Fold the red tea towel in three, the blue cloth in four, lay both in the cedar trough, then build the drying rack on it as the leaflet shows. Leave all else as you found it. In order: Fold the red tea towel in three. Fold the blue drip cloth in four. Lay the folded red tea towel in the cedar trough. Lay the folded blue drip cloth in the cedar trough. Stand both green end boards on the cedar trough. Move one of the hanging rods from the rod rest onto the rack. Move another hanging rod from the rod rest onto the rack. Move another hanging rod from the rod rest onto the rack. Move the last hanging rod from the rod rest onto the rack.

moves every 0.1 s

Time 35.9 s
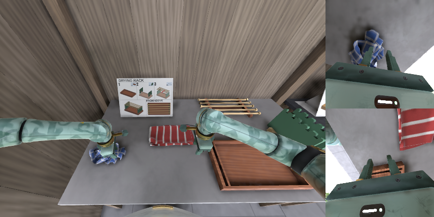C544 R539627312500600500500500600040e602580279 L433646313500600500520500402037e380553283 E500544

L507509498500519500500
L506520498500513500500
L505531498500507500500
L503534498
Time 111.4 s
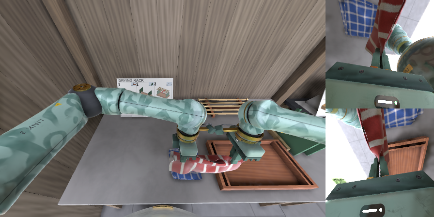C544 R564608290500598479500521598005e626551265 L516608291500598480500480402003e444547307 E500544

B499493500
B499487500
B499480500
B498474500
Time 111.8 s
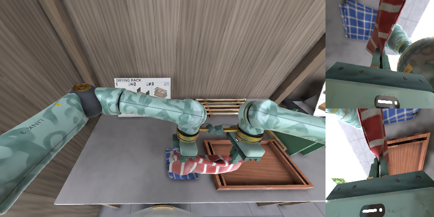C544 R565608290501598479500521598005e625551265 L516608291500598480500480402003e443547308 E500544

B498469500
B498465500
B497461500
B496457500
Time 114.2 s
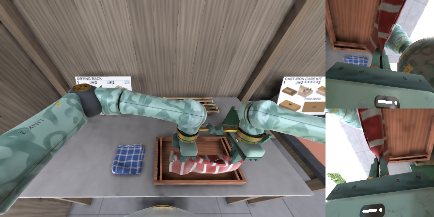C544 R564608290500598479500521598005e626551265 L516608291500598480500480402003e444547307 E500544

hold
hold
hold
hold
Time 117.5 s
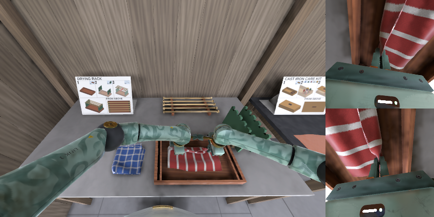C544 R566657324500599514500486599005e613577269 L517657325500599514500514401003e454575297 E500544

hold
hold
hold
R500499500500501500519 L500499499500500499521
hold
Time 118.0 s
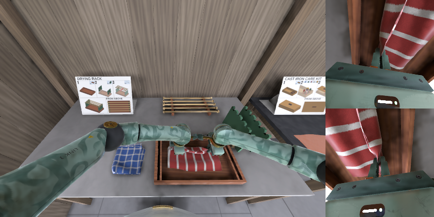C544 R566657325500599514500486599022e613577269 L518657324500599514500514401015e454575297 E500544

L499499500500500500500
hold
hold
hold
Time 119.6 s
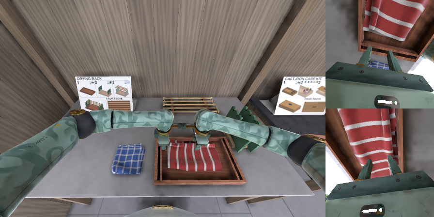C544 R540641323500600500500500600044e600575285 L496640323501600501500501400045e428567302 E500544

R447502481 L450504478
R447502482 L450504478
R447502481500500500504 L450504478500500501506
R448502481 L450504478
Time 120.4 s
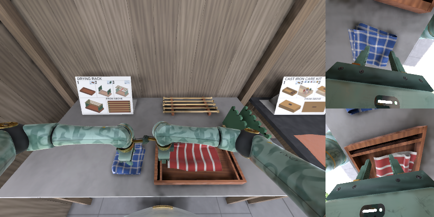C544 R496643308501600500500500600051e566582295 L455644306500600501500501400056e389565287 E500544

R447502481500500500505 L451503479
R447502481 L451503478
R448501482 L454502480
R448501481 L471501487
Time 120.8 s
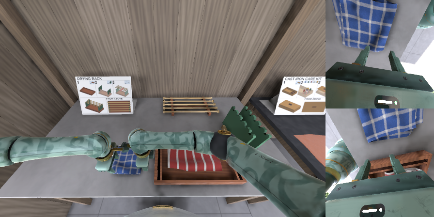C544 R474645301501600500500500600056e545583293 L435645297500600500500500400056e374561272 E500544

R451501482 L489500495500500500503
R469500489
hold
R500499500
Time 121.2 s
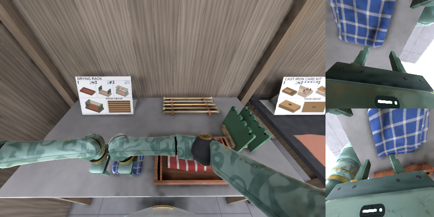C544 R460645296501600500500500600056e531582289 L432646296500600501500501400059e373560269 E500544

hold
hold
hold
R502519505502498501500 L502518504501499500497
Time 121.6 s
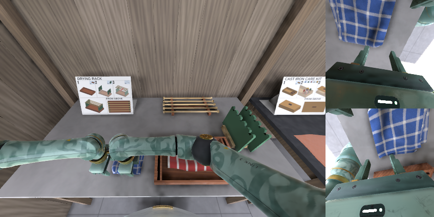C544 R460645296501600500500500600056e531582289 L432646296500600500500500400059e372560269 E500544

R503537509504497501500 L504536507502498500500e512517509
R503541508504498501500 L503540505
R501532504 L502532503501499500500
R500522501 L501522500
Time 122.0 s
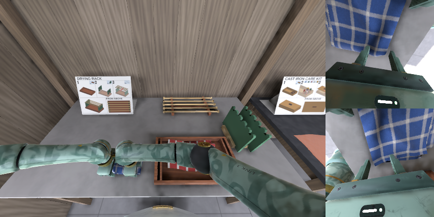C544 R461660299500600504497496600056e530588284 L433660298500600502502502400056e377567272 E500544

R500514500 L500513499
L500506499501500500500
hold
R500500500
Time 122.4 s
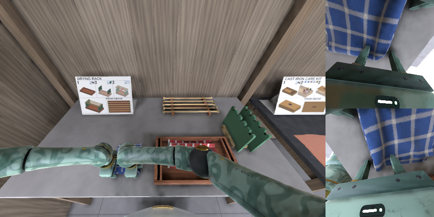C544 R461664299499600504497496600056e529589283 L433664298500600503502503400055e378569272 E500544

R500500500
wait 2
R500500500 L499501500
R500501500
L499501500500500500500
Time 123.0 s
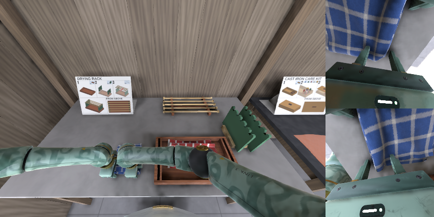C544 R461664299499600504497496600056e529589283 L433664299500600503502503400055e378570272 E500544

R500501500
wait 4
R500501500500500500500 L499501500500500500500
hold
hold
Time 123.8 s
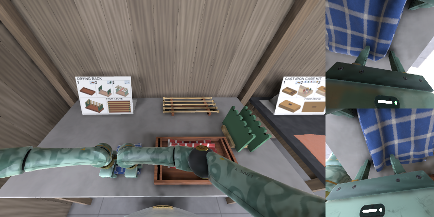C544 R461664299499600505497495600056e529589283 L433664299500600504502504400055e378570272 E500544

hold
R500502500500500500460 L499502499500500500460
R500502500500500500460 L499502500500500500460
R500501499500500500460 L499502500500499500460
R501502499499500500491 L500502500500499500490
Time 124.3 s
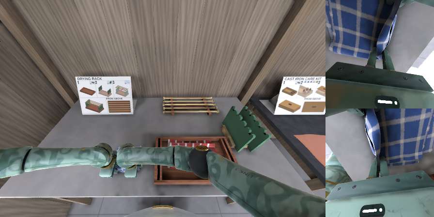C544 R461664299499600505497495600004e529589283 L434664299500600504502504400017e378570272 E500544

R502502500499500500495 L499502499500500501491
L499502499499500501492
L498502500499500500495
L498502500499500500494
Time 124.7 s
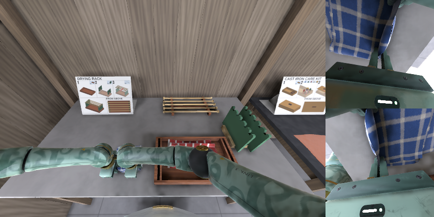C544 R461664299499600505497495600003e529589283 L434664299500600504502504400008e378570272 E500544

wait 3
L498502500
R501501500 L498501500
R501499500 L498499500
R501498500 L498498500
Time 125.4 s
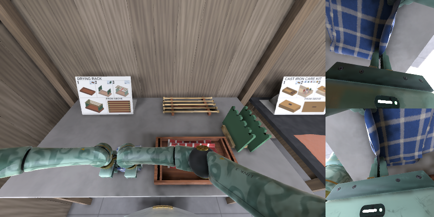C544 R461664299499600505497495600003e529589283 L434663298501600504502504400006e378569272 E500544

hold
L499499500
R501499500 L499500500500499501490
hold
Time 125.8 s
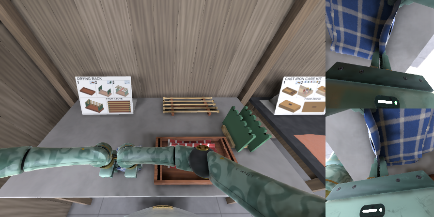C544 R461664299499600504497496600003e529589283 L434663298500600504503504400005e378569272 E500544

hold
L499500500500500500500
hold
hold
R501486504498500500500 L498488503498500501500
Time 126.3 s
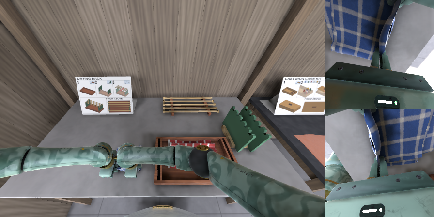C544 R461663299499600504497496600003e530589283 L434663298501600504502504400004e378569272 E500544

R501472507496500500500 L499474506496500501500
R503460509495500499500 L501461510495500500500
R504455510495501499500 L503454512495500500500
R506450510495501499500 L504449513495501500500
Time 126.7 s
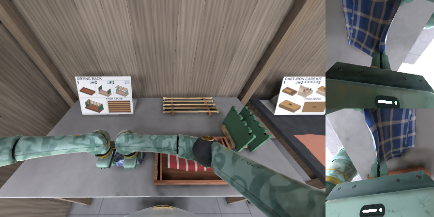C544 R462647303499600498498502600003e532584289 L435647303501600498502498400003e376562274 E500544

R507448511495501499500 L505447513494501501500
R507447511494500499500 L506446513494501501500
R508448512494500499500 L507446513494501501500
R510449512495501499500 L509447513495501500500
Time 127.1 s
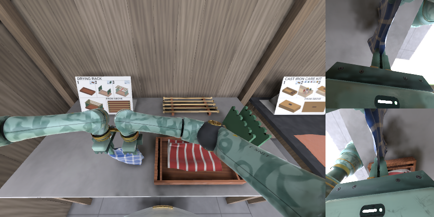C544 R465625308499600491499509600003e536573297 L437625308501599490500490401003e376552278 E500544

R515451512495501499500 L514450514495501500500
R528462512 L527460514e521477526
R542474513500500499500 L541472514500500501500
R551487513502500500500 L550485513503500501500
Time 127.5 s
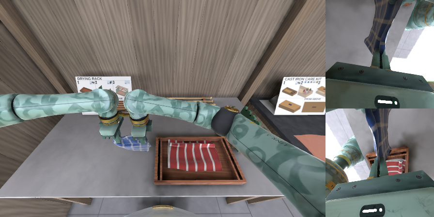C544 R478611313499599489500511599003e546564303 L450611313500599488500488401003e384543288 E500544

R554496511503500500500 L553494511504500500500
R554500509503500499500e550504499 L553498510504500500500
R553501509503500498500 L553499510504500500500
R554501510503500499500 L554499510504500500500
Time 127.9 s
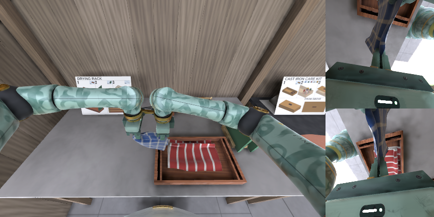C544 R500611318499600494500506600003e567564303 L472611318500600492500492400003e402543300 E500544

R554500510503500499500 L554499510505500500500
R554500510503500499500e546502485 L554499510505500500500
R553501511503500499500e544504482 L553500510504500500500
R552504512503500499500e541505480 L553503512503500500500
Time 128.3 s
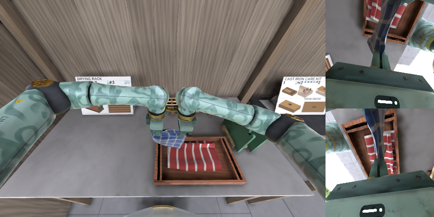C544 R522612322499600499500501600003e587565297 L494612322500600497500497400003e422543307 E500544

R552508514e537505479 L552507514503500500500
R550512517e531507478 L550510517
R545514517 L545513517
R528509511 L528509511
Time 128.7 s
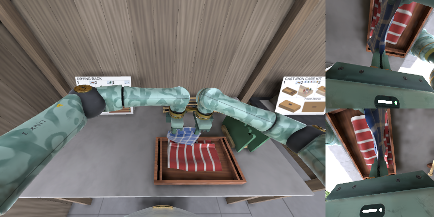C544 R541617329499600499500500600003e599568289 L513617329499600498500498400003e444548307 E500544

R511502504
R500499500
L498498500
hold
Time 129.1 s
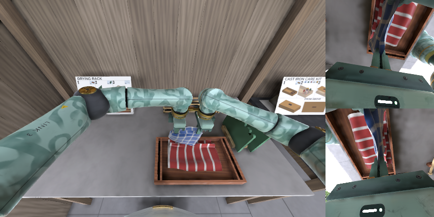C544 R542617329500600500500500600003e601569288 L515617329500600499500499400003e447549307 E500544

hold
hold
hold
hold
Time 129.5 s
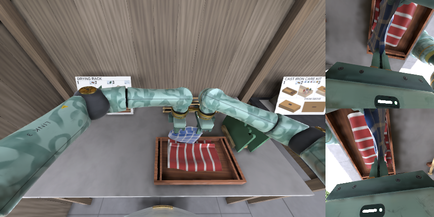C544 R542617329500600500500500600003e601569288 L514617329500600499500499400003e447549307 E500544

hold
hold
hold
hold
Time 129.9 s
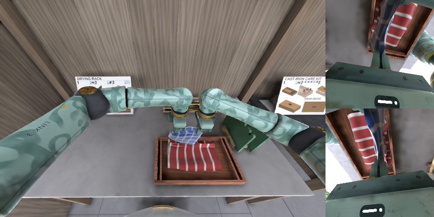C544 R542617329500600500500500600003e601568288 L514617329500600499500499400003e447549307 E500544

hold
hold
hold
hold
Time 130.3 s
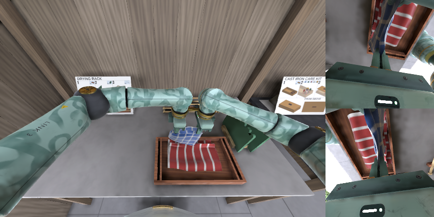C544 R542617329500600500500500600003e601569288 L514617329500600499500499400003e447549307 E500544

hold
hold
hold
hold
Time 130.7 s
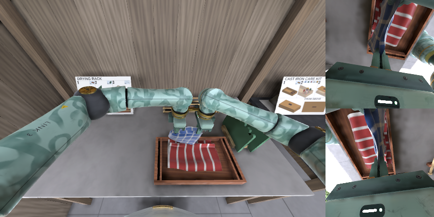C544 R542617329500600500500500600003e601569288 L514617329500600499500499400003e447549307 E500544

hold
hold
hold
hold
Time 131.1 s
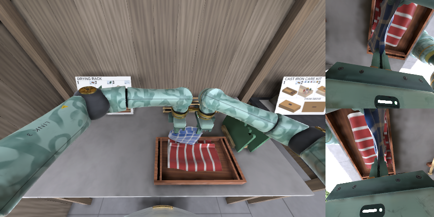C544 R542617329500600500500500600003e601569288 L514617329500600499500499400003e447549307 E500544

hold
hold
hold
hold
hold
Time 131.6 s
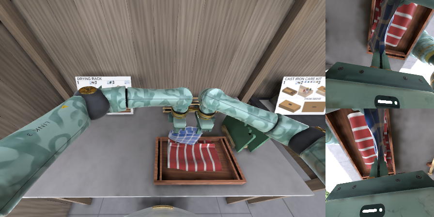C544 R542617329500600500500500600003e601569288 L514617329500600499500499400003e447549307 E500544

R500513493 L500514493
R500528487 L500528487
R500535482 L500536482
R500534481 L499534480
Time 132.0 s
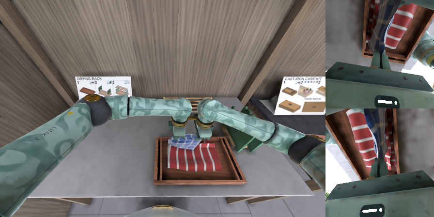C544 R542629324500600500500500600003e601574284 L515628324500600499500499400003e447555306 E500544

R500532477 L499532477
R500530474 L499530475
R500528473 L500528473
R500528473 L500528472
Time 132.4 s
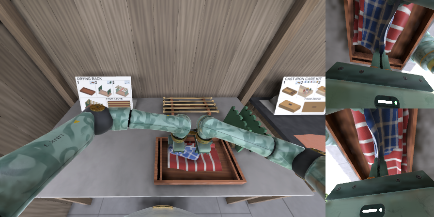C544 R542642314500600500500500600003e603581277 L514641314500600499500499400003e447563304 E500544

R500528472 L500528472
R500528472 L500528472
R500528472 L500528472
R500526474 L499525474
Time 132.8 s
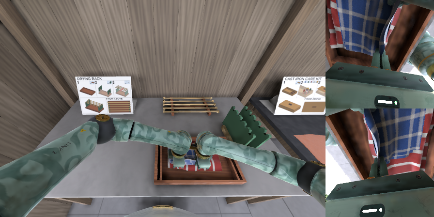C544 R542654302500600500499500600003e605586270 L514653302500600499500499400003e447570301 E500544

R500516483 L500515483
L500505494
hold
hold
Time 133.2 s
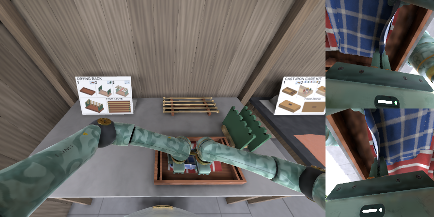C544 R542657300500600500499500600003e605588267 L514656299500600499500499400003e448573299 E500544

hold
hold
R500499500500500500521 L499499500500500500521
hold
hold
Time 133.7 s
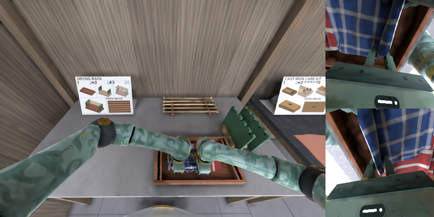C544 R542657300500600500499500600024e605588267 L514656300500600499500499400024e448573299 E500544

hold
R500498498 L500498497
R500493489 L500494489
R500485481500500500511e508499491 L500488482501500500509
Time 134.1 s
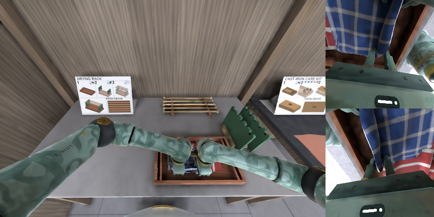C544 R542655297500600500499500600024e606588266 L514655297500600499500499400024e447573299 E500544

R501468485e511491498 L500471486
R503453496500502500507 L500457496500499500504
R506452505500507500500 L500456507499495500500
R511459508500513500500 L499464511499490500500
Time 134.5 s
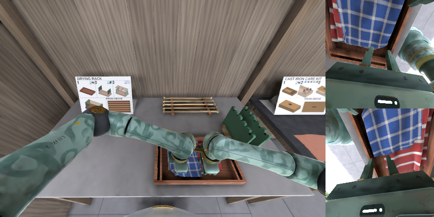C544 R544638296499600501506499600036e611582267 L514640296500600500505500400036e446564303 E500544

R515466508499518500500 L499472513500485500500
R517468509499519500500 L499477514500482500500
R517470509499520500500 L499480515500481500500
R518470510500520499500 L498481516500481500500
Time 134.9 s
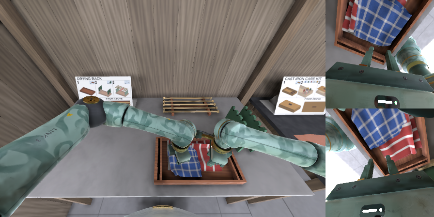C544 R551625299499600500533500594036e616572269 L514630302500600500530500404036e444556306 E500544

R518470510500520499500 L498481516500482500500
R518471509499520500500 L499481516500482500500
R518471509499520500500 L499480516500482500500
R518471510500519500500 L499480516500481500500
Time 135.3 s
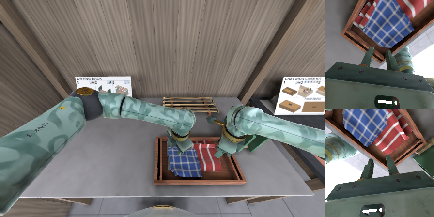C544 R559613303499600500559500581036e621563268 L513623309500600500554500416036e443550307 E500544

R517470510500519500500 L498481516500481500500
R517470509499520500500 L498481515500481500500
R517471509499520500500 L499481515500482500500
R518471509500520499500 L499481515500482500500
